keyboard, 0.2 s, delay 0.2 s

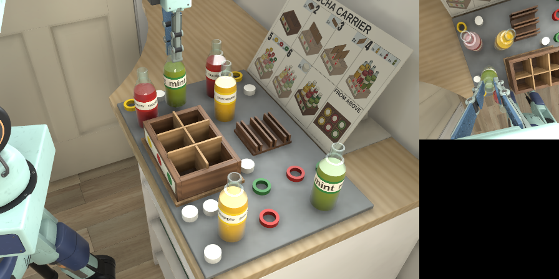R -85 541 902, -1 100 0, 43 0 -90, 25. Base. Camera 738, 0 68 73, 100 0 0

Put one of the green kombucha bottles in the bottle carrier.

> d6 r22 s41 x14
